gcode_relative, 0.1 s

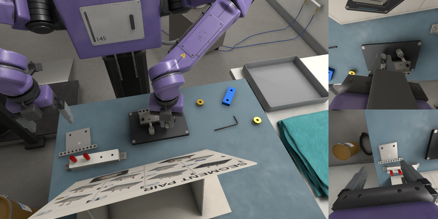R 440 -222 1041, 0 0 -100, -5 100 0, 94. L 467 112 964, 0 0 -100, -28 -96 0, 17. Base. Camera 817 40 1537, -57 10 -81, 21 98 -2

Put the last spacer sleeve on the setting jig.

T1 G91 G1 X0.0 Y0.0 Z0.0 A0.0 B0.0 C0.0 S94.0
T2 G91 G1 X0.1 Y0.1 Z-2.1 A0.0 B0.0 C0.0 S0.0
